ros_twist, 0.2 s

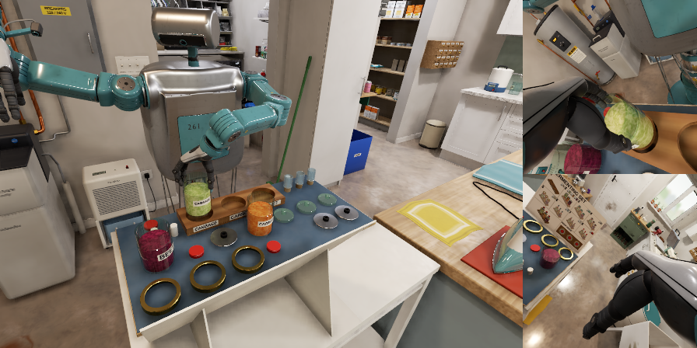R 335 -484 1306, 0 0 -100, 100 0 0, 96, tips 15 -12 123, 21 106 124, 4 106 125. L 401 -129 1056, 0 0 -100, 71 70 0, 73, tips 15 -4 125, 21 -92 126, 4 -92 125. Base. Camera 1086 -331 1480, -74 46 -49, 51 86 4

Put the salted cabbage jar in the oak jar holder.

right_twist: {linear: {x: 0.000, y: 0.000, z: 0.000}, angular: {x: 0.00, y: 0.00, z: 0.00}}
right_gripper: {position: 0.096}
right_thumb: {thumb_x: 0.000, thumb_y: 0.000, thumb_z: 0.000}
right_index: {index_x: 0.000, index_y: 0.000, index_z: 0.000}
right_middle: {middle_x: 0.000, middle_y: 0.000, middle_z: 0.000}
left_twist: {linear: {x: 0.019, y: 0.001, z: -0.035}, angular: {x: 0.00, y: 0.00, z: 0.00}}
left_gripper: {position: 0.059}
left_thumb: {thumb_x: 0.000, thumb_y: 0.000, thumb_z: 0.000}
left_index: {index_x: 0.000, index_y: 0.000, index_z: 0.000}
left_middle: {middle_x: 0.000, middle_y: 0.000, middle_z: 0.000}
cmd_vel: {linear: {x: 0.000, y: 0.000}, angular: {z: 0.00}}
